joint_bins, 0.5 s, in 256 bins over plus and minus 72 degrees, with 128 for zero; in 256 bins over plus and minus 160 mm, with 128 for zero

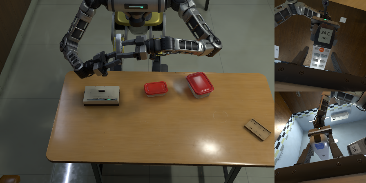R joints 24 33 -26 102 153 -56 -87, 419 -65 804, 0 89 46, -100 0 -1, 48. L joints 65 34 -53 108 114 -45 -35, 419 -54 849, -1 -98 -18, 100 -1 0, 68. Torso joints 108. Base. Camera 1401 80 1755, -63 -4 -77, -5 100 -1

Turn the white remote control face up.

128 128 128 128 128 128 128 89 128 128 128 128 128 128 128 65 128 128 128 128
